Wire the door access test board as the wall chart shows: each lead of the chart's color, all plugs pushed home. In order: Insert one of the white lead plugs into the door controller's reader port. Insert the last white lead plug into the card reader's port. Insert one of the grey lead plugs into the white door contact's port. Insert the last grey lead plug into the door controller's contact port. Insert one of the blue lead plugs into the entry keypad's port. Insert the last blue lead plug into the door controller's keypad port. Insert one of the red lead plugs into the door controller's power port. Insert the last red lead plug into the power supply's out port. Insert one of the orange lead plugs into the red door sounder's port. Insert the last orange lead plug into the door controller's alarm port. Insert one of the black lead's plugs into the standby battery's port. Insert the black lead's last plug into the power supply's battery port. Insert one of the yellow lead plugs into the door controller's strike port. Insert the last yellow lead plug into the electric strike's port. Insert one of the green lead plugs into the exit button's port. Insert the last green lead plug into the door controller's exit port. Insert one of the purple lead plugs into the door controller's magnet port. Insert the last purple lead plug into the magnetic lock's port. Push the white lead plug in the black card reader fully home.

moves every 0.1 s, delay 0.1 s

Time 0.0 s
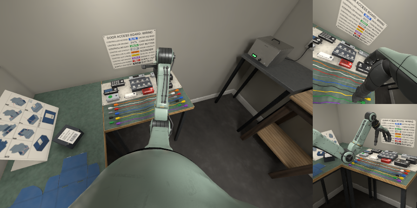C553 R500631402500600500494500600115t519487648i527625649m505626650r484626645e502638315 E496553

hold
B504500499
B514500495
B528500489
B539499485
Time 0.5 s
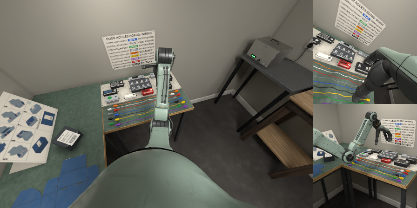C553 R500631402500600501494499600115t519487648i527625649m505626650r484626645e502638317 E496553

B547499482
B550499482
B550499483
B544499484
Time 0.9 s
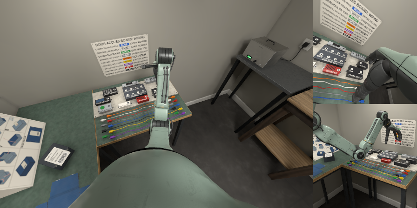C553 R500632402500600500494500600115t519487648i527625649m505626650r484626645e502638314 E496553

B535500487
B523500492
hold
hold
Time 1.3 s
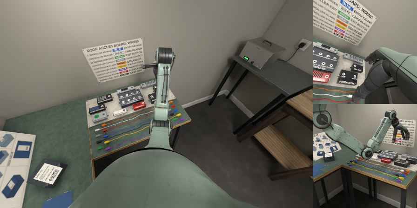C553 R500632401500600499494501600115t519487648i527625649m505626650r484626645e502638313 E496553

hold
hold
hold
hold
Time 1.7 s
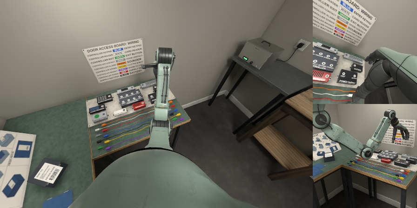C553 R500631402500600500494500600115t519487648i527625649m505626650r484626645e502638315 E496553

hold
hold
hold
hold
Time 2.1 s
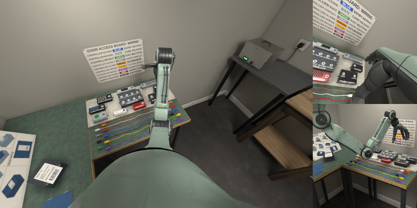C553 R500631402500600500494500600115t519487648i527625649m505626650r484626645e502638315 E496553

hold
R500505500e500505500
R500512499e500512500
R500519500e500519499
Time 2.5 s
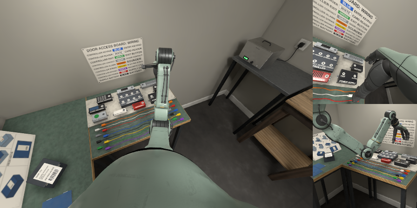C553 R500632402500600500494500600115t519487648i527625649m505626650r484626645e502638315 E496553

R500524501e500522498
R500524500e500522498
R500521500e500521499
R500520500e500520500
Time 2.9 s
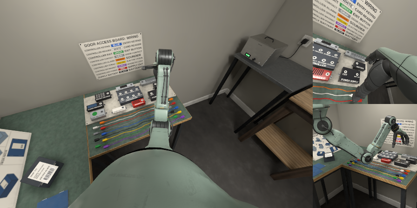C553 R500633402500600500494500600115t519487648i527625649m505626650r484626645e502639314 E496553

R500519499e500520500
R500518500e500519501
R500514500e500517504
hold
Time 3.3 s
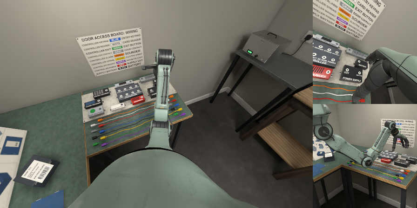C553 R500633402500600500494500600115t519487648i527625649m505626650r484626645e502638314 E496553

hold
hold
hold
hold
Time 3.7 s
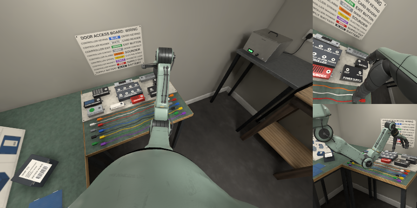C553 R500631402500600500494500600115t519487648i527625649m505626650r484626645e502638315 E496553

E502500
E518500
E543501
E564502
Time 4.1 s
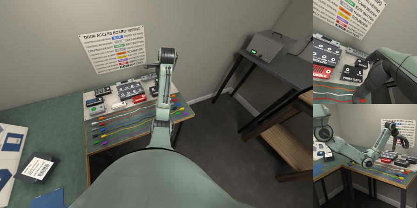C553 R512631401500600500501500600115t519487648i527625649m505626650r484626645e507638314 E500553

E566502
E546501
hold
hold
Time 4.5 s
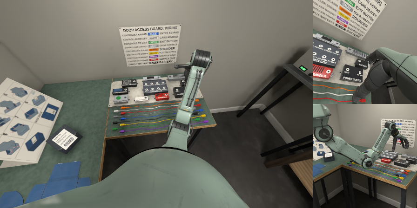C553 R550631393500600500523500597115t519487648i527625649m505626650r484626645e526638310 E513553

hold
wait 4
Ri499500500m500492500r500498500
Ri496500500m500469494r500477500
Ri494500499m501440472r501439484
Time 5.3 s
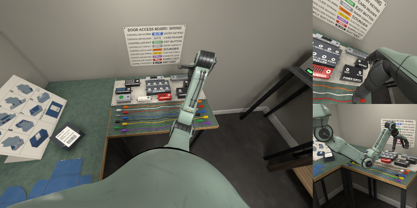C553 R551631393500600500524500597115t519487648i527625649m505624650r484626645e527638309 E514553

Ri494500499m502439447r502427449
Rm502462453r502451438
Rr502484453
Rm501497492r501498485
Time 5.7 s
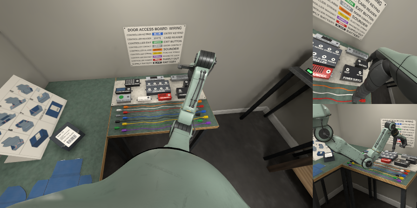C553 R551631393500600500524500597083t519487647i520625648m507554598r486548590e527638309 E514553

Rm501499493r501500495
hold
Rr500501497
hold
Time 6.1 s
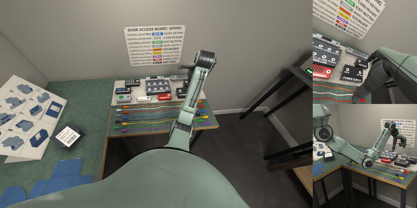C553 R551631393500600500524500597082t519487647i520625648m508552590r487548580e527638309 E514553

hold
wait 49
R502512496500499497500t500503501i499490502
R504523491499498493500t500507501i499486502
R502523491499496489500t500510501i500485501
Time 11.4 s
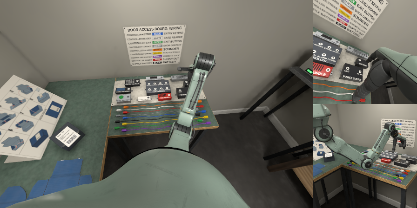C553 R552636391505600499523500597075t520490648i519616650m508552589r487548580e525641306 E514553

R500518493499495485500t500511500i500488500
R500518494498495484500t500510500i500490500
R500518494498495483500t500510500i500490500
R500517494498494483500t500510500i500489500
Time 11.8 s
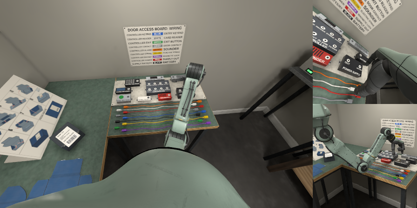C553 R554643388525597498516498599056t520502649i519603650m508552589r487548580e520646301 E514553

R501517493498494483500t500511500i500489500
R501518493499495484500t500511500i500489500
R501518494499495484500t500511500i501489500
R501518494498495483500t500511500i501489500
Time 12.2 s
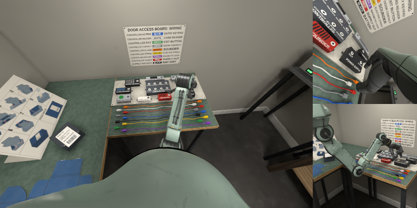C553 R555652385551586499505498600034t520517649i520588650m508552589r487548580e512655290 E514553

R501518494498495483500t500510500i501490500
R501519494499494483500t500510500i500495500
R501519494499494483500t500510500i500497500
R501519494498494483500t500502499i500496499
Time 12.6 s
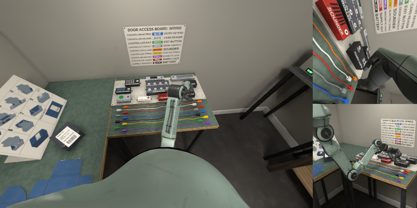C553 R556658383569572502498499600019t520528649i521579650m508552589r487548580e507659282 E514553

R502519495498495485500t501509498i502487497m500500498r500500497
R504522496499497491500t500501500i500499500m500500501r500499500
R505522497t500502501i500504501m500500501r500500501
R504515498t499499500i499504501r500500501
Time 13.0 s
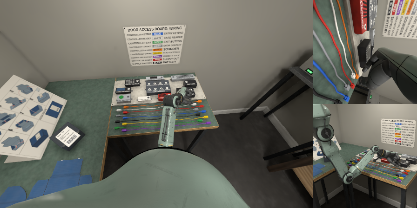C553 R558667381581559505492503600010t520534648i521573649m508552589r487548579e504663272 E514553

R502507499t500509498i501492498m500500497r500501498
R501502500500500499500t500501500i500501500m499500500r500501500
Ri499504501m500500501r500500501
hold
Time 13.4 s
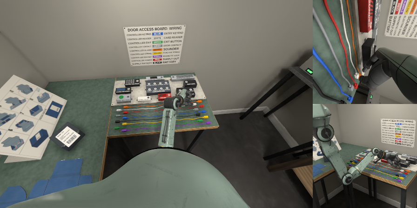C553 R559670381581558505492503600009t520536648i521575649m508552589r487549579e504664270 E514553

hold
R508504501500500504500t500501500i500499500
R515509501500500506500t500505499i501495499m500500498r500500498
R515511501500500506500t500501500i500499500m499500500r500500499
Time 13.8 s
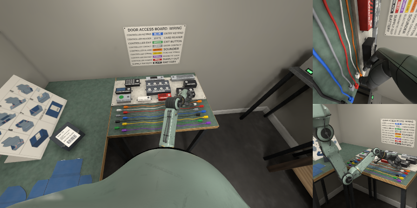C553 R561671381579561505492503600010t520535648i521577650m508552590r487548580e505663270 E514553

R510511501500500504500r500500501
R506510500m500500501r500500501
R502509500
R501505500
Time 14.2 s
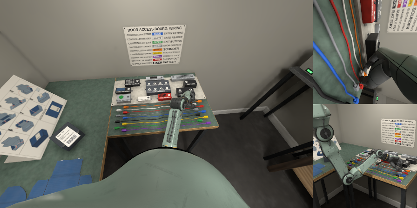C553 R565676381576564505492502600009t520536648i521576650m508552590r487548580e507663271 E514553

hold
Ri500501500
hold
Rt500501500i500499500
R500504500t500504500i500497500
